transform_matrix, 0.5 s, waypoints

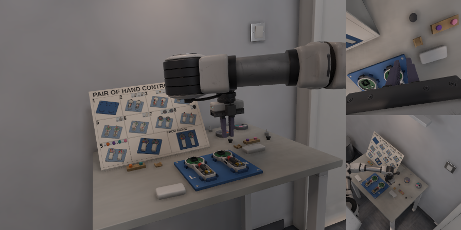R 682 70 72, -1 0 -100, -13 -99 0, 16. Base. Camera -54 492 361, 93 -28 -23, -31 -95 -9
matrix: 0.991 -0.134 -0.015 0.682 -0.134 -0.991 0.003 0.070 -0.015 -0.001 -1.000 0.072; gripper: 0.016
base: 0.000 0.000 0.000

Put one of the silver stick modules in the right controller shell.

matrix: 0.955 -0.297 -0.005 0.743 -0.297 -0.955 0.001 -0.121 -0.005 0.000 -1.000 0.067
